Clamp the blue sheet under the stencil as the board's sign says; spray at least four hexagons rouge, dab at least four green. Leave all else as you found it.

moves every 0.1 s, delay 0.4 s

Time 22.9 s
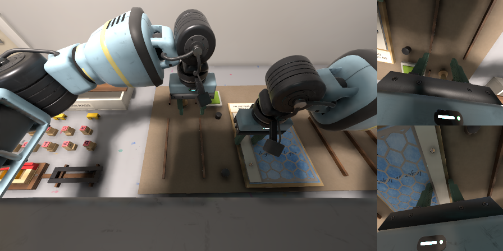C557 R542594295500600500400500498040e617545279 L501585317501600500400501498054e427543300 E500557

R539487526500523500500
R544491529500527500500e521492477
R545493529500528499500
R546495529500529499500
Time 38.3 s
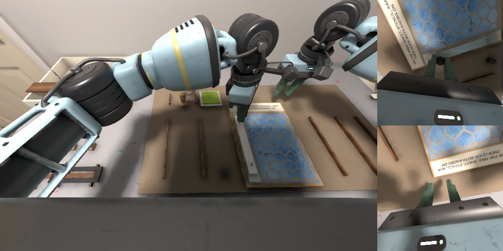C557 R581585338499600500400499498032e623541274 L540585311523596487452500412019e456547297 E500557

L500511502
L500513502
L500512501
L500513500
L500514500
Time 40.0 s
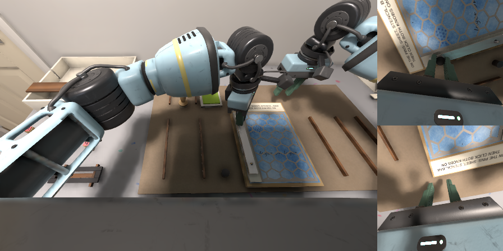C557 R581585337499600500400499498032e623541274 L541590312523596488452501412019e456549297 E500557

hold
L499498500
L498490497
L497480492
L492477481
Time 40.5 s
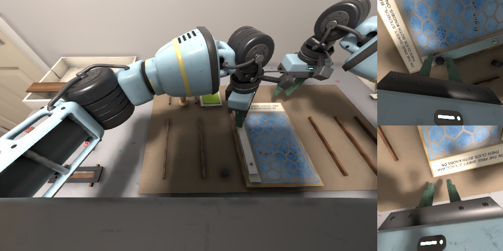C557 R581585338499600500400499498032e623541274 L541589312523597488452501412034e456549297 E500557

L486479469
L481487461
L480495458499500500503
L480502456
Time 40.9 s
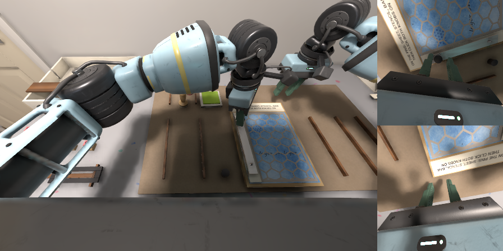C557 R581585337499600500400499498032e623541274 L540584309523596488452501412034e453546298 E500557

L481507456
L482512458
L484515462
L488516472
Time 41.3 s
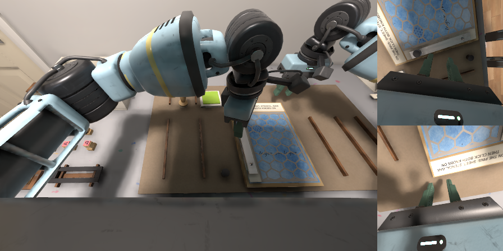C557 R581585338499600500400499498032e623541274 L532579293524596488452501412037e444548299 E500557

L493514482
L497508491
hold
L500501500
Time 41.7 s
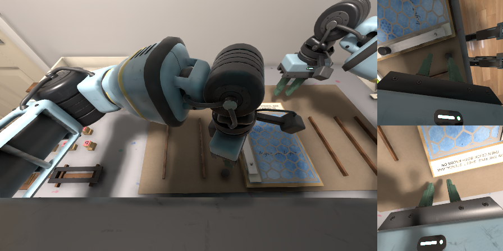C557 R581585338499600500400499498032e623541274 L524584275523596488452500412037e440553299 E500557

hold
hold
hold
L500510500501500500500
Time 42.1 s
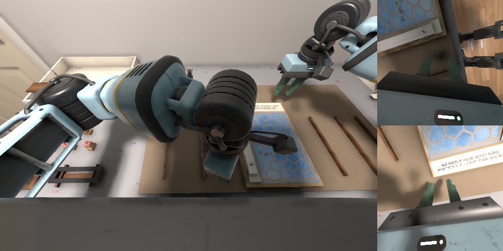C557 R581585338499600500400499498032e623541274 L523587272523596487452500412037e439554299 E500557

L501520500
L501522500
L500519500
L500511500
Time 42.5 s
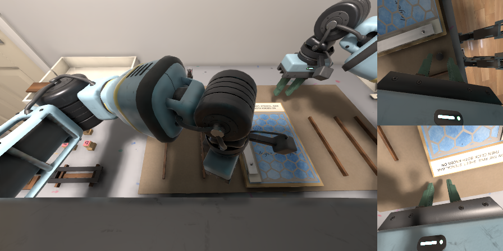C557 R581585338499600500400499498032e623541274 L523589272523596488452500412037e439555299 E500557

L500504500
hold
L500500500500500500463
hold
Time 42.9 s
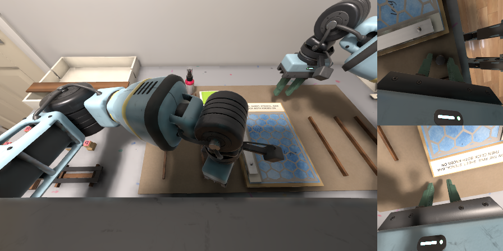C557 R581585338499600500400499498032e623541274 L523596272523597488452500412037e438559298 E500557

hold
hold
hold
hold
L502490502
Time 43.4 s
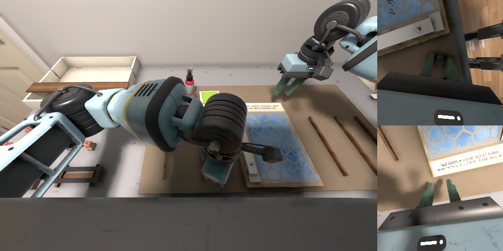C557 R581585338499600500400499498032e623541274 L523597272523597488452501412020e438559298 E500557

L506481504
L516475506
L526474508
L533479508
L535488507
